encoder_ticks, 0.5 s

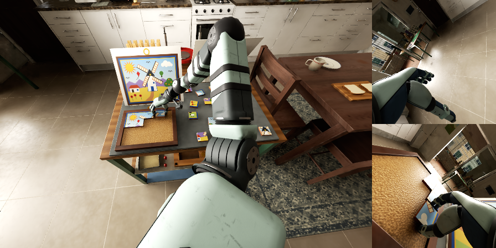R joints 141 41 -18 105 -29 -15 -74, 481 -332 43, 9 9 -99, 73 67 13, 49, tips 13 8 105, 20 69 105, 5 69 105, -9 36 47. L joints 170 63 37 111 75 -8 -42, 453 379 261, 0 0 -100, -99 -15 0, 81, tips 13 10 103, 18 -89 104, 3 -89 105, -11 -90 102. Torso joints 634. Base. Head -53 55. Camera 97 -57 576, 34 -46 -82, -80 -60 0
3651,2510,1840,3248,1716,1872,1201,49,13,8,105,20,69,105,5,69,105,-9,36,47,3985,2765,2468,3314,2901,1955,1567,81,13,10,103,18,-89,104,3,-89,105,-11,-90,102,634,0,0,2048,1442,2674

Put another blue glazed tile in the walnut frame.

3624,2526,1877,3230,1697,1883,1206,57,13,4,105,20,73,105,5,73,105,-9,36,47,3985,2764,2468,3315,2902,1955,1568,81,13,10,103,18,-89,104,3,-89,105,-11,-90,102,634,0,0,2048,1444,2674
